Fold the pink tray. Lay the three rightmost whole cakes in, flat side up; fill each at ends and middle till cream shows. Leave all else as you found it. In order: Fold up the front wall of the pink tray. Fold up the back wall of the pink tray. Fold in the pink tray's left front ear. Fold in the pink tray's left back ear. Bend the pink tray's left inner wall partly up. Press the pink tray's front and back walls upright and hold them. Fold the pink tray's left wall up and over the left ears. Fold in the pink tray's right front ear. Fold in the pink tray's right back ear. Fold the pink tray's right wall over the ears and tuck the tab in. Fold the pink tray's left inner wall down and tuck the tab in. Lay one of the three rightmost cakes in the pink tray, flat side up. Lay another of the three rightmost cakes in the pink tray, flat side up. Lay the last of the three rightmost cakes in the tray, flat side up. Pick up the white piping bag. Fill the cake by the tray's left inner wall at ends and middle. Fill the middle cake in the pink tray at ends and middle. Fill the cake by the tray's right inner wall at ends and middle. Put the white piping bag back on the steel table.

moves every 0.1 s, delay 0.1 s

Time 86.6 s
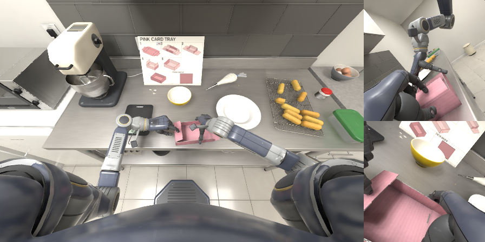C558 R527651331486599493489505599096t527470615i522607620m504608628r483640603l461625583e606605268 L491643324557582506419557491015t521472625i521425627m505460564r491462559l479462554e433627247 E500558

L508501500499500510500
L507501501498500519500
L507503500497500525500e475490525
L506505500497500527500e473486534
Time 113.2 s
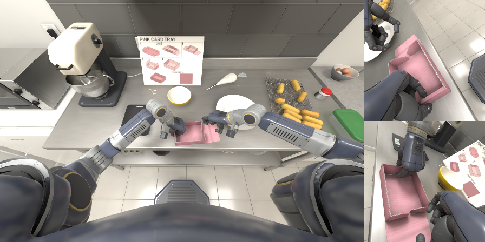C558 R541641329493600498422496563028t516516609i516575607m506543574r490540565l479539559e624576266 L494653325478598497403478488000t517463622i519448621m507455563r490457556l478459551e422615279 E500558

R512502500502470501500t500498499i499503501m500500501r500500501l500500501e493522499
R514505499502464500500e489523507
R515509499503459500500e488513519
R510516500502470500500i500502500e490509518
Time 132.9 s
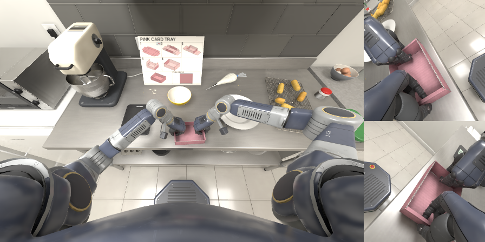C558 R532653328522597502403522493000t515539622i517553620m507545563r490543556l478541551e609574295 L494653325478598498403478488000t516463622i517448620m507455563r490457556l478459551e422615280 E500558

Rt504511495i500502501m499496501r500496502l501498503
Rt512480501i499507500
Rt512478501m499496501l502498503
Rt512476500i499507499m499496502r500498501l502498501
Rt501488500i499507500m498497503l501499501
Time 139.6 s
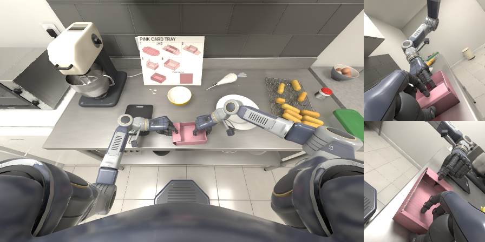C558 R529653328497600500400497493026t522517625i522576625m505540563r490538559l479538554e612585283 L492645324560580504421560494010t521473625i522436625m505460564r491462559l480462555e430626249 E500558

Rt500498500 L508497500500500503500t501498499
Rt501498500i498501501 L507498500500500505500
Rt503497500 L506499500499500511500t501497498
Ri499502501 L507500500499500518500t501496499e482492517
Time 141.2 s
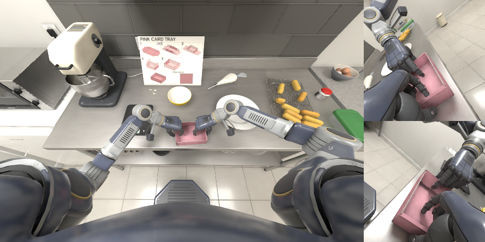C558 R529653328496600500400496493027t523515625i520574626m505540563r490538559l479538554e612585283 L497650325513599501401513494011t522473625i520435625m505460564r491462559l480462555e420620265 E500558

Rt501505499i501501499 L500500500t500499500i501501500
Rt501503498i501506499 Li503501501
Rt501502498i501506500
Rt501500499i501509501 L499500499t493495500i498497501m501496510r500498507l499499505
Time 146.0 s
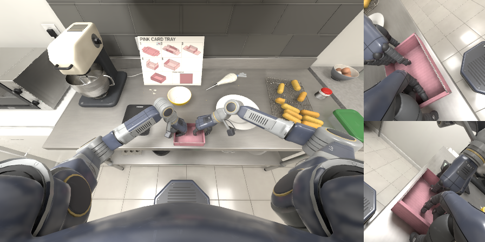C558 R529653328496600500400496493027t522517625i521579626m505540563r490538559l479538554e612585283 L494655325466594498406466494013t521481624i518446618m505460563r490462559l479462554e423610287 E500558

Rt498497501i500500499
Rt498496500i500497499 Li498486504
Rt498495498i500495499
R504500497500502499500t499495497 L498499499500502494500
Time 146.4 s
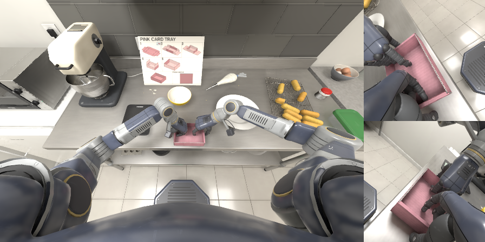C558 R529653328497600500400497493028t522517626i521580626m505540563r490538559l479538554e612585284 L495655325466594498406466494013t521481624i517445618m505460564r490462559l479462554e423610287 E500558

R507494494500505497500t501499496 L496491499500505485500i498486504
R509482491500506496500t501500499i500496500 L494478499501506480500i498486503
R510469490500507497500t500502501i500498500e514476493 L493465498501505479500i498486502
R515457491500512500500t500501502i500500501e520471483 L487455496501495484500i498488502
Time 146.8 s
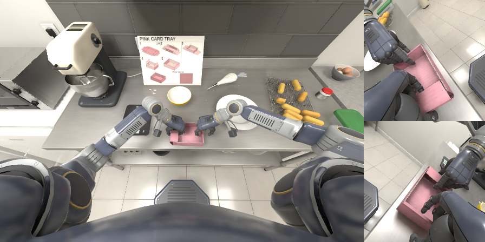C558 R533648324502600500400502500028t522514622i521576625m505540563r490538559l479538554e615581280 L494648324488599500401488500021t521481624i515429622m505460564r490462559l479462554e419613279 E500558

R521449493501518502500i500501500e524470470 L478449495501484492500t501502501i502496502
R525452494500522502500t500501501e522473464 L475454494500479497500i504501502
R524461494500522501500e517475466 L476463495499478499500i505503502
R515478496500515500500 L485478497499485500500t500501500i504501501
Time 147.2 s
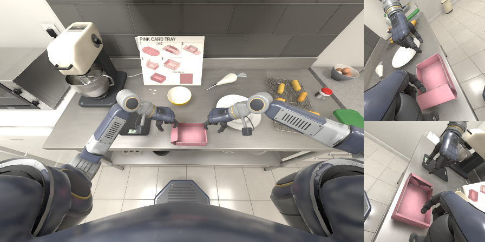C558 R542628322500600500404500528027t522516624i521576625m505540563r490538559l479538554e625568269 L485628323501600501403501477027t522483625i517422624m505460564r490462559l479462554e414614271 E500558

R505493498 L494493499
hold
Li501500500
Lt500496500i501504500
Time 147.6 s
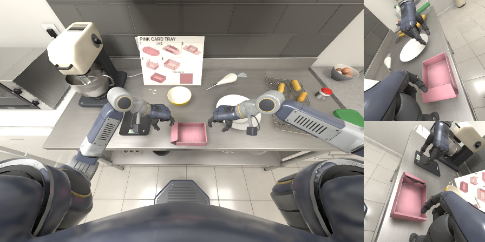C558 R545624321500600500407500536027t522516625i521576625m505540563r490538559l479538554e627564263 L482624323500600500405500468027t522484625i520423625m505460564r490462559l479462554e412614270 E500558

Lt500488500i501508501
Lt499489500i500508501
Li500508500
hold
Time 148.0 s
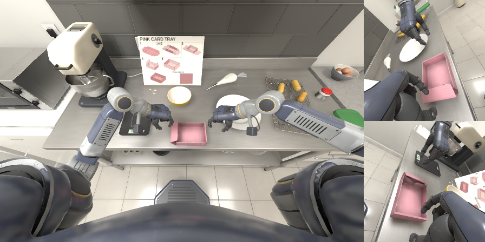C558 R545624321500600500407500536027t522516625i521576625m505540563r490538559l479538554e627564263 L482624323500600500405500468013t521473625i521431626m505460564r490462559l479462554e412614270 E500558

Lt500499500
hold
Li500501500
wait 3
R489510501500493500500 L497505500501505494500
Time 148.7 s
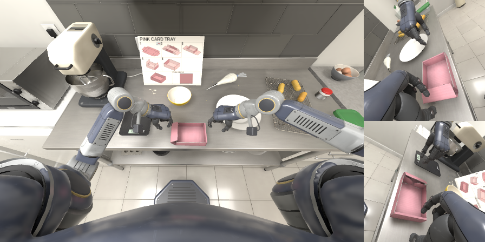C558 R545624321500600500407500536027t522516625i521576625m505540563r490538559l479538554e627564263 L482624323500600500405500468009t521472625i521435625m505460564r490462559l479462554e412614270 E500558

R477524504500485500500 L493512501502511486500e502510475
R468539506500480499500 L489521504503517477500e504512469
R465550507500477498500 L488527506504522470500
R475551505500483499500e475529530 L498533505505518468500
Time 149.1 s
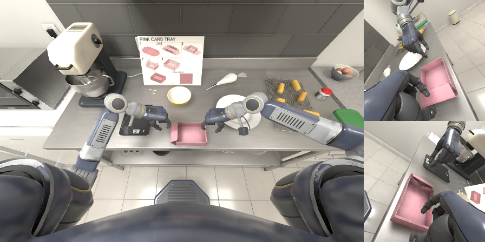C558 R536634323501600500402501518027t522516625i521576625m505540563r490538559l479538554e622571275 L481629324520598501403520484009t521472625i521435625m505460564r490462559l479462554e413617261 E500558

R490545501 L512538502504510469500
R500530498 L518533498502504479500
R502514497 L515523497501501490500
R503506498i500501501 L510512498
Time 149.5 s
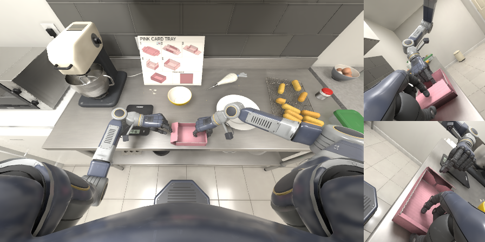C558 R530653324501600500400501502027t522516625i521575625m505540563r490538559l479538554e615582281 L486644325559580498420559502009t521472625i521435625m505460564r490462559l479462554e423623254 E500558

R502506499i500501502 L508505500
Ri501500502 L508500501
Ri502501502 L508498500i499500500
Rt500501500i502503501 L509496499
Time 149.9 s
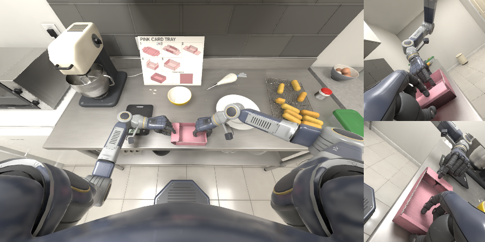C558 R530653325499600500400499503026t522516625i521575626m505540563r490538559l479538554e615583282 L490646325562579499421562502009t521472625i521435625m505460564r490462559l479462554e425624256 E500558

Ri502505501 L510494499500500502500i499499500
Ri501507500 L509495499500500503500
Ri500507499 L508496500i501500500
Ri499507498 L508497500500500503500e496498504
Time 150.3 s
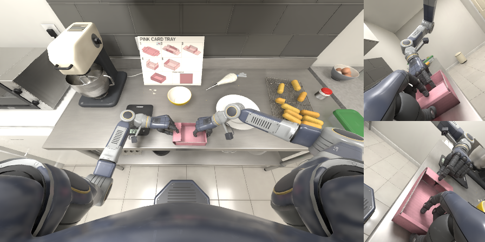C558 R530653325499600500400499503026t522516625i522576626m505540563r490538559l479538554e615583281 L493645325560580498420560502010t521472625i520435625m505460564r490462559l479462554e425624256 E500558

Ri499507499 L506498499501500505500t501499500e495497504
Ri499506501 L506499499501500510500t500498500
Rt500499500i499501502 L506500500500500517500t500497500
Ri499495502 L506501499500500522500t500496499
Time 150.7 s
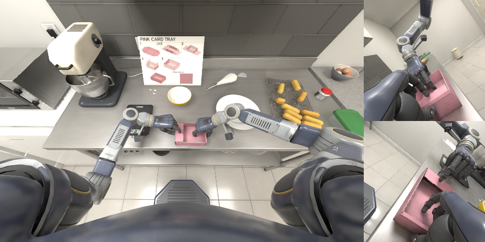C558 R530654325500600500400500503027t521517625i521578623m505540563r490538559l479538554e615583281 L496644325554584499416554502010t521473625i521435625m505460564r490462559l479462554e424623258 E500558

Ri500493501 L506503499501500523500
Ri501493501 L505506499501500519500t502498499
Rt501501500i502494501 L503508500501500515500
Rt500503500i502497502 L502508500500500510500t502501500i499500500
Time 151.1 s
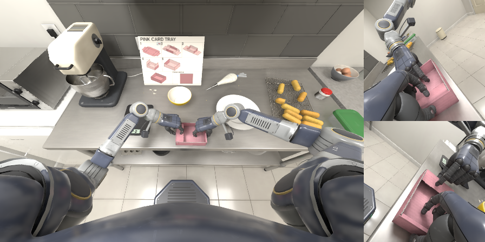C558 R529653325499600500400499503027t521515625i520574625m505540563r490538559l479538554e615583281 L498646325522598499403522503008t522471624i521435625m505460564r490462559l479462554e420618268 E500558

Rt500504499i502500501 L501507499500500505500t502502501
R504507498t500506499i502503500 L499506499t502503501i499501500
Rt499506499i501506499 L498504499t501503501
Rt498505500i500507499 Lt498501500i501501500
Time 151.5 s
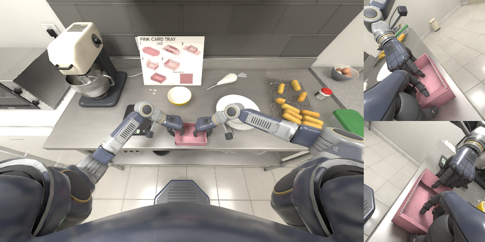C558 R529653325499600500400499503026t522516624i522575626m505540563r490538559l479538554e615583281 L497650325512599500401512503011t524473625i520435625m505460564r490462559l479462554e419617270 E500558

R502507498500499497500 Lt497499500
R501506498 Li502501500
hold
Li501500499
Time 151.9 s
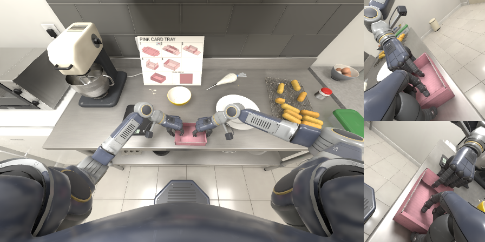C558 R530654325499600500400499503025t521519624i521578624m505540563r490538559l479538554e614583281 L497650325513599500401513503010t522473625i522436626m505460564r490462559l479462554e419618270 E500558

Lt499499500i499500499
hold
L499500500i497500500
hold
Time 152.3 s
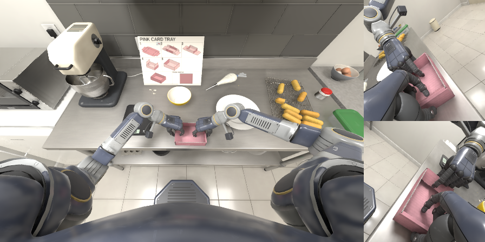C558 R530654325500600500400500502025t521519624i521578624m505540563r490538559l479538554e614583281 L497650325513599500401513503010t521472625i521435625m505460564r490462559l479462554e419618270 E500558

Li498501501
Li500502501
L499500499i502503501
Li503503500
